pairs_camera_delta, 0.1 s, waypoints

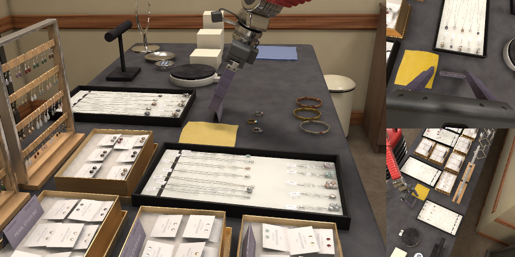R 62 -82 1077, -36 80 47, 18 -43 88, 104. Camera 1210, -3 -90 -43

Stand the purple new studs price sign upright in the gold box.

position x=-1 y=+23 z=+11 rotation rx=+0.2 ry=-0.5 rz=-0.2 grip=+1
